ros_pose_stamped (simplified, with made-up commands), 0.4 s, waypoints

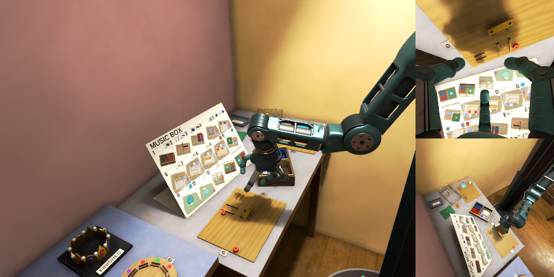R 439 -260 108, 32 -29 -90, 92 -11 36, 73, tips 0 -45 152, 39 23 153, -39 22 153. Base. Camera 727 496 734, -17 -86 -48, -96 25 -10
pose: {position: {x: 0.4390, y: -0.2604, z: 0.1078}, orientation: {x: 0.744, y: 0.630, z: 0.028, w: 0.221}}
gripper: {position: 0.0735}
thumb: {thumb_x: 0.0000, thumb_y: -0.0451, thumb_z: 0.1524}
index: {index_x: 0.0390, index_y: 0.0225, index_z: 0.1527}
middle: {middle_x: -0.0389, middle_y: 0.0225, middle_z: 0.1529}
base: {forward: 0.0000, left: 0.0000, turn_left: 0.000}

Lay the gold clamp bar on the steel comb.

pose: {position: {x: 0.4879, y: -0.2237, z: 0.0960}, orientation: {x: 0.624, y: 0.773, z: -0.019, w: 0.114}}
gripper: {position: 0.0739}
thumb: {thumb_x: 0.0000, thumb_y: -0.0454, thumb_z: 0.1524}
index: {index_x: 0.0393, index_y: 0.0228, index_z: 0.1527}
middle: {middle_x: -0.0389, middle_y: 0.0232, middle_z: 0.1530}
base: {forward: -0.0002, left: 0.0000, turn_left: 0.000}
